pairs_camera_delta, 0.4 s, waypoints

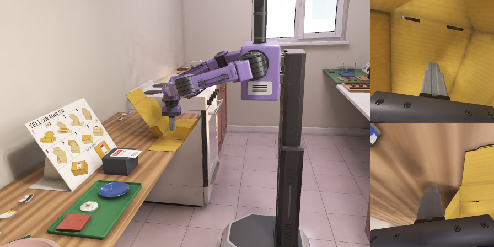R -113 -55 2058, -23 97 -11, 94 19 -29, 0. L -69 24 1798, 5 95 30, -97 -3 26, 0. Base. Camera 1439, -5 -95 -30

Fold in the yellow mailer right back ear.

R: position x=-20 y=+16 z=-32 rotation rx=-12.6 ry=-0.6 rz=+3.8 | L: position x=+1 y=+31 z=+8 rotation rx=+0.6 ry=+0.0 rz=-0.1 | base forward=+0 left=+0 turn_left=+0.0
